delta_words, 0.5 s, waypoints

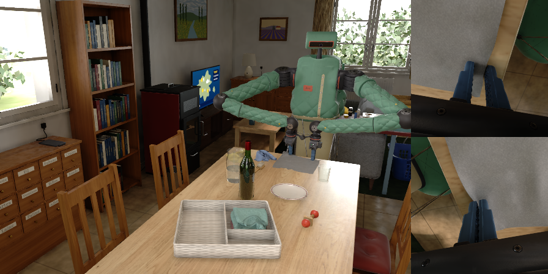R 566 775 2147, 9 98 16, -47 18 -87, 2. L 702 798 2098, -2 100 -3, 48 4 88, 17. Base. Camera 811, 0 30 95, 100 0 0

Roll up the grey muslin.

R right 0 open 4 L left 3 down 2 near 5 tipaway 0 close 10 B500500500
